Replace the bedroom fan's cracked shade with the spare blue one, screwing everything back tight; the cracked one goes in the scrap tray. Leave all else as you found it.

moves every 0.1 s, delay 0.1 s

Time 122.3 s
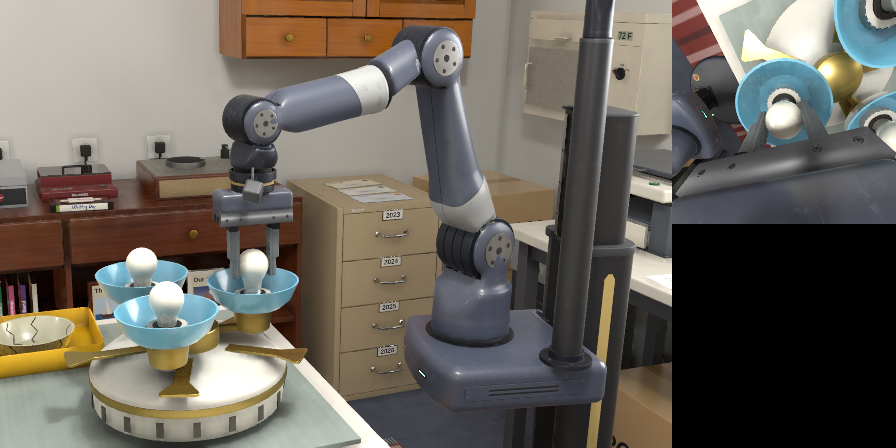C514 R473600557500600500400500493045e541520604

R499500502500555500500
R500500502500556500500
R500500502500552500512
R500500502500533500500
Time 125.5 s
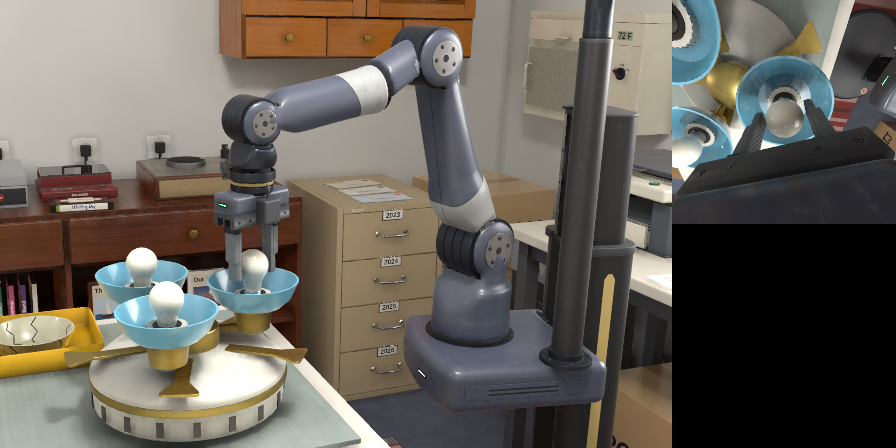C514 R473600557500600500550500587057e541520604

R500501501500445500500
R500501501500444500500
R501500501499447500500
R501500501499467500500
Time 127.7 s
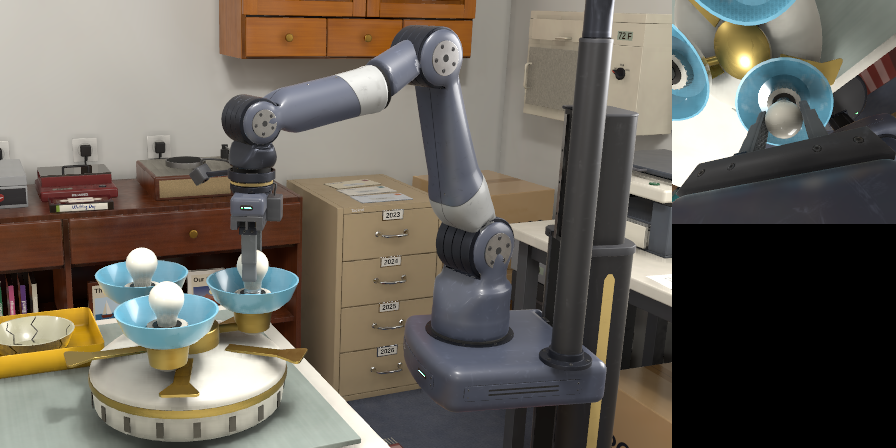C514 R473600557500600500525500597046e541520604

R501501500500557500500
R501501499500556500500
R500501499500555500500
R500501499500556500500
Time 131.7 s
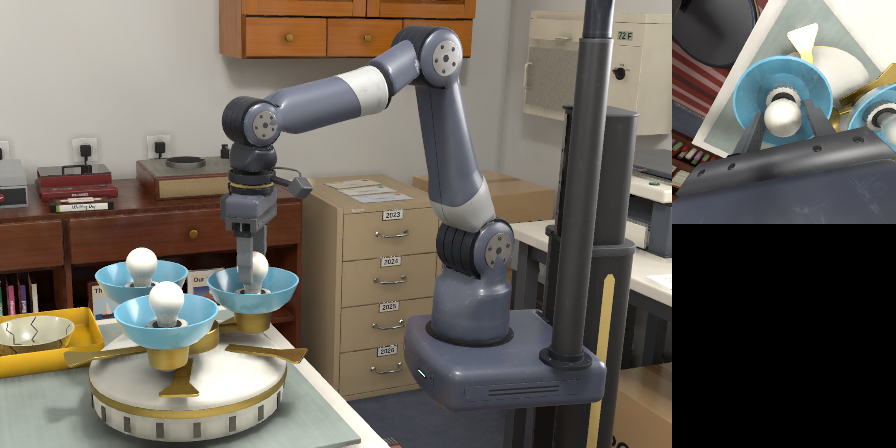C514 R473601557500600500511500401058e541521604

R501501501500444500500
R500500501500444500500
R500500501500444500500
R500501501500444500500
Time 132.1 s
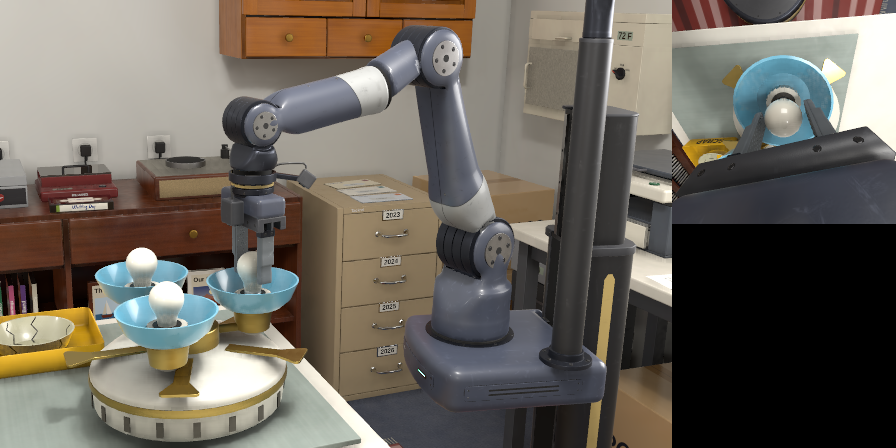C514 R473601557500600500574500433058e541521604

R501501501500444500500
R501501501500444500500
R501500501500444500500
R500500501500444500500
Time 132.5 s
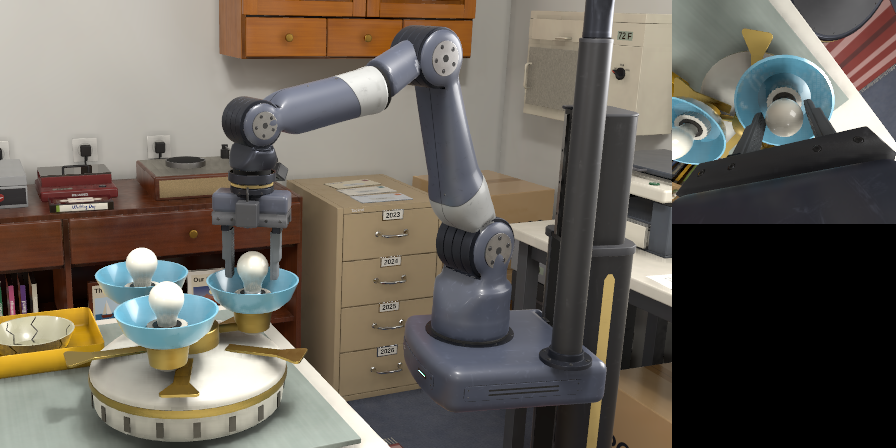C514 R473601557500600500599500510058e541521604

R500501501500444500500
R500501501500444500500
R501501501500444500500
R501501501500444500500
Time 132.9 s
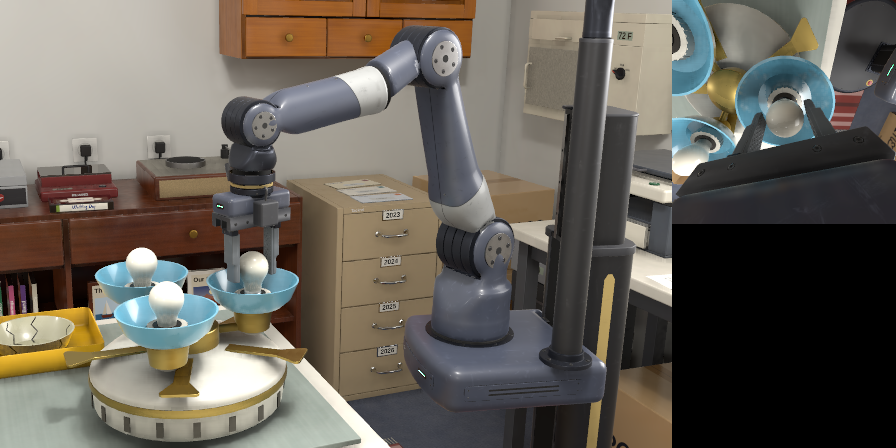C514 R473601557500600500559500581058e540521604

R501501501500444500500
R500500501500444500500
R500500501500448500500
R500501501499467500500
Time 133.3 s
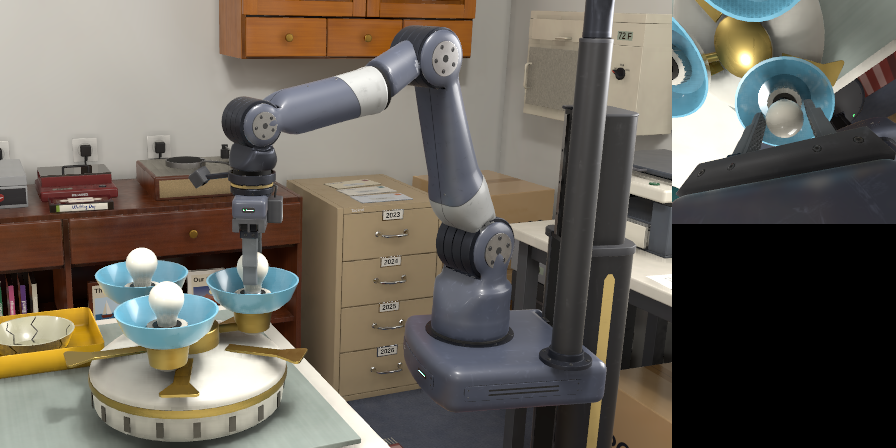C514 R473601557500600500480500598058e540521604

R501501501499488500500
hold
R500500501500500500484
hold
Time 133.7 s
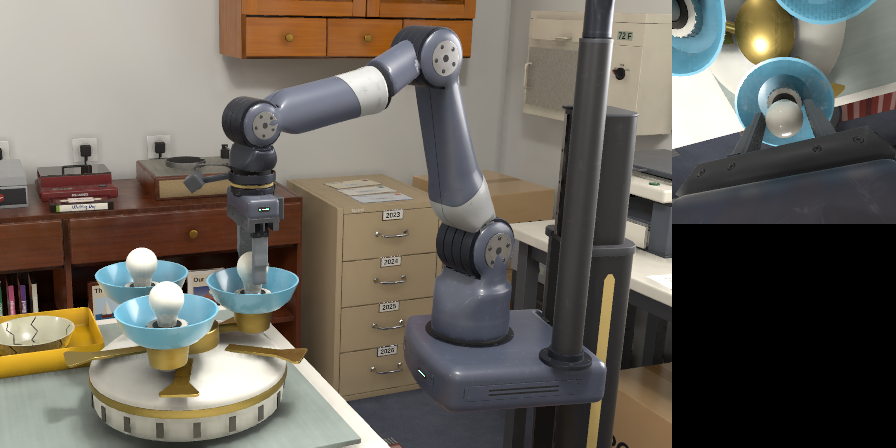C514 R473601557500600500461500592058e541521604

hold
R501501501
hold
hold
R501501501500500500494
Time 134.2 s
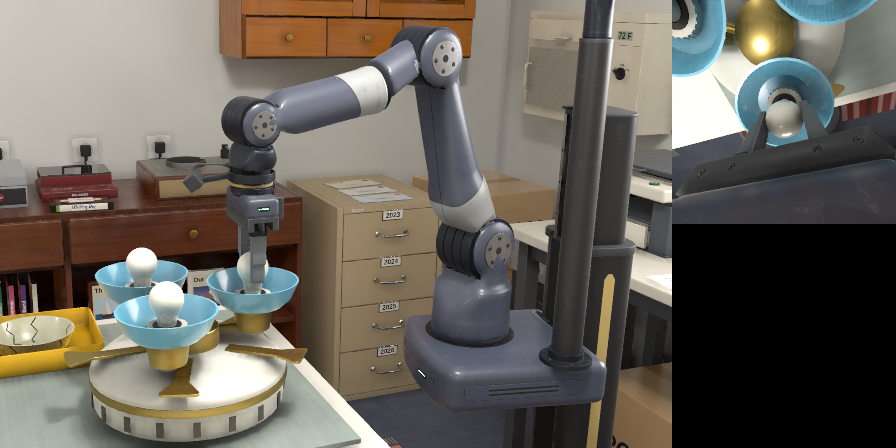C514 R473601557500600500461500592045e540521604

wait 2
R501501501500524500500
R501501501500547500500
R501501501500555500500
R501501501500555500500
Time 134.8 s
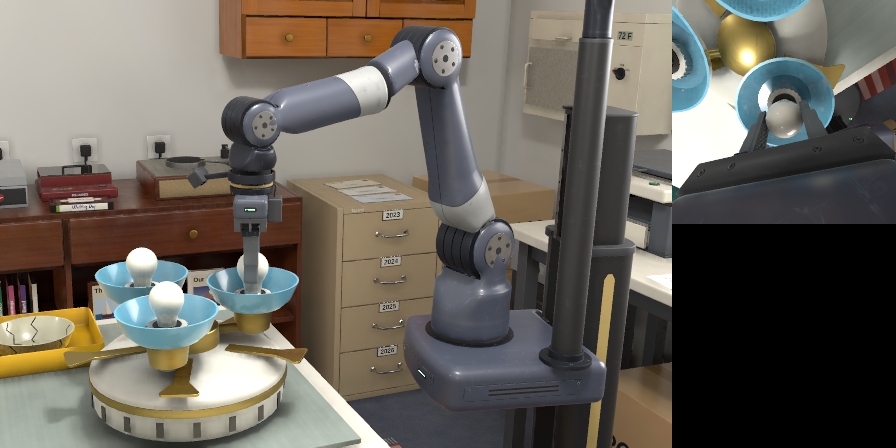C514 R473601557500600500515500599045e540521604

R501501501500556500500
R501501500500556500500
R501501500500556500500
R501501500500556500500
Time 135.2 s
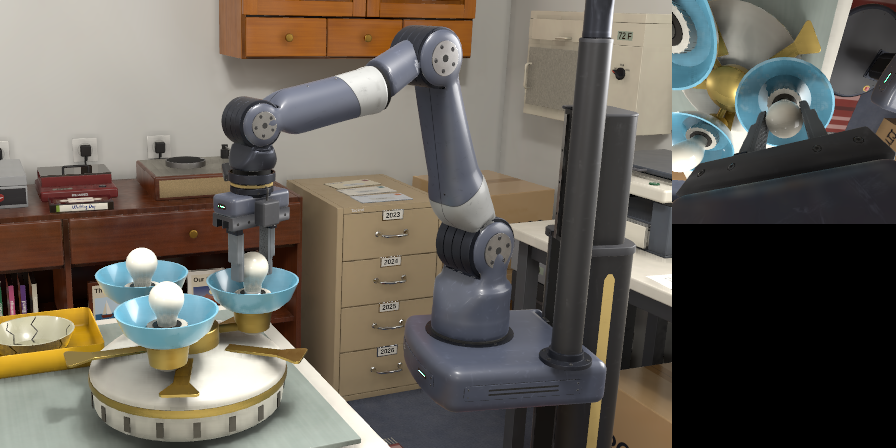C514 R473601557500600500589500547045e541520604

R501501499500556500500
R500501499500556500500
R500501499500556500500
R500501499500556500500
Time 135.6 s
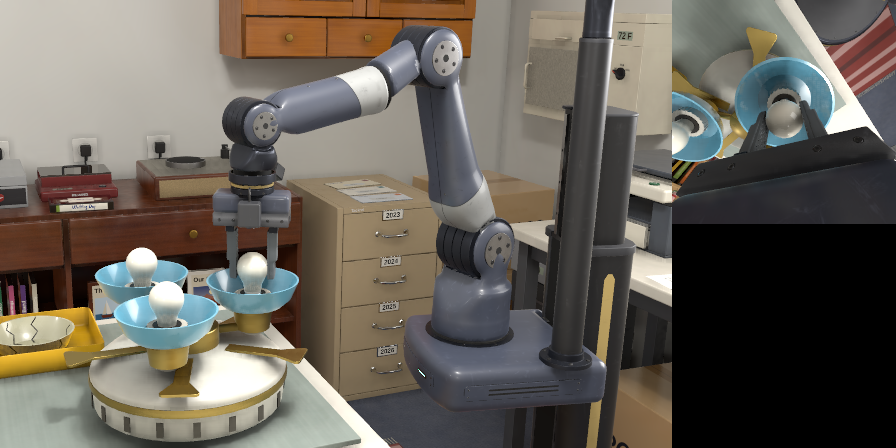C514 R473601557500600500594500465045e541520604

R500501499500556500500
R499501499500556500500
R499501499499556501500
R499501499500556501500
